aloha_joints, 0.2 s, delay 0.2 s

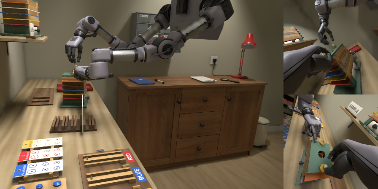R joints 41 6 84 29 -95 -34, 640 -243 237, 0 0 -100, 75 66 0, 27, tips 15 26 124, 22 68 125, 5 68 125, -11 40 66, -27 38 60. L joints 50 -10 36 68 -71 -88, 645 -62 144, 12 -59 -80, -15 78 -60, 0, tips 32 -78 94, 26 -109 121, 5 -40 64, -11 -38 59, -27 -36 54. Torso joints 579. Base. Camera 918 1069 396, -47 -85 -26, -88 47 5
[0.868, -0.169, 0.636, 1.186, -1.236, -1.538, 0.00, 0.032, -0.078, 0.094, 0.026, -0.109, 0.121, 0.005, -0.040, 0.064, -0.011, -0.038, 0.059, -0.027, -0.036, 0.054, 0.712, 0.105, 1.463, 0.515, -1.662, -0.587, 0.29, 0.015, 0.026, 0.124, 0.022, 0.068, 0.125, 0.005, 0.068, 0.125, -0.011, 0.040, 0.066, -0.027, 0.038, 0.060, 0.579, 0.000, 0.000, 0.000]

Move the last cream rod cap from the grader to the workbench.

[0.862, -0.172, 0.642, 1.163, -1.235, -1.530, 0.00, 0.032, -0.078, 0.094, 0.025, -0.098, 0.124, 0.005, -0.040, 0.065, -0.011, -0.038, 0.059, -0.027, -0.036, 0.054, 0.671, 0.106, 1.438, 0.515, -1.603, -0.616, 0.28, 0.015, 0.025, 0.125, 0.022, 0.068, 0.125, 0.005, 0.068, 0.125, -0.011, 0.040, 0.066, -0.027, 0.038, 0.060, 0.579, 0.000, 0.000, 0.000]
